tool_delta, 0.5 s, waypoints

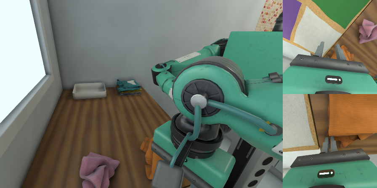R 226 431 338, -3 100 5, -46 -6 89, 6. L 87 262 156, 0 100 1, -70 -1 72, 40. Base. Camera 1227, 3 41 91, 100 -8 0

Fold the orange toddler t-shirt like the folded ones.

R500502490501500500501 L506505500500501497497 B500500500
